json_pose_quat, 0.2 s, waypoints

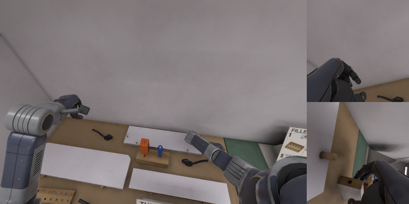R 339 -465 902, -71 -30 -64, 38 -92 0, 39, tips 15 20 124, 23 74 126, 6 74 125, -10 40 66, -22 39 59. L 517 212 1287, 26 -1 -97, -97 0 -26, 10, tips 15 -29 125, 16 -64 125, 6 -44 74, -10 -41 66, -21 -39 59. Base. Camera 114 -16 1706, 69 -14 -71, -20 -98 0
{"right": {"position": [0.339, -0.465, 0.902], "rotation": [0.085, 0.888, 0.175, -0.418], "gripper": 0.039, "thumb": [0.015, 0.020, 0.124], "index": [0.023, 0.074, 0.126], "middle": [0.006, 0.074, 0.125], "ring": [-0.010, 0.040, 0.066], "little": [-0.022, 0.039, 0.059]}, "left": {"position": [0.517, 0.212, 1.287], "rotation": [0.090, -0.701, 0.701, -0.094], "gripper": 0.010, "thumb": [0.015, -0.029, 0.125], "index": [0.016, -0.064, 0.125], "middle": [0.006, -0.044, 0.074], "ring": [-0.010, -0.041, 0.066], "little": [-0.021, -0.039, 0.059]}, "base": [0.000, 0.000, 0.000]}

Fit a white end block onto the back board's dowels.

{"right": {"position": [0.339, -0.465, 0.898], "rotation": [0.085, 0.888, 0.176, -0.416], "gripper": 0.040, "thumb": [0.015, 0.019, 0.124], "index": [0.024, 0.074, 0.126], "ring": [-0.010, 0.040, 0.065], "little": [-0.021, 0.039, 0.059]}, "left": {"position": [0.517, 0.211, 1.287], "thumb": [0.016, -0.029, 0.125], "index": [0.015, -0.064, 0.125], "ring": [-0.010, -0.040, 0.065], "little": [-0.022, -0.040, 0.059]}, "base": [0.000, 0.000, 0.001]}
